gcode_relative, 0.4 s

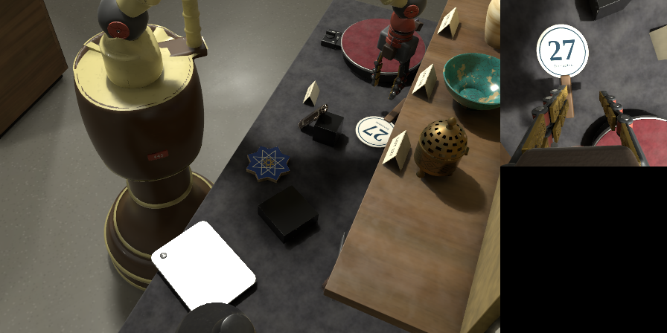R 300 666 110, 0 -1 -100, -89 -46 1, 54. Camera 1221 -54 1167, -58 20 -79, 33 94 -1

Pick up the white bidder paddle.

G91 G1 X-2.8 Y4.0 Z-48.0 A-0.1 B-0.3 C0.8 S54.5
